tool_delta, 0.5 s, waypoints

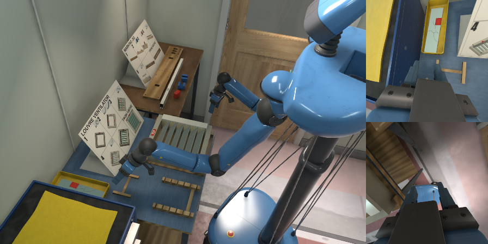R 260 1227 1370, -12 99 3, 54 4 84, 54. L -211 1148 798, -58 80 -14, 27 35 90, 40. Base. Camera 1292, 4 70 71, 100 -6 0

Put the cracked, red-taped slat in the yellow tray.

done
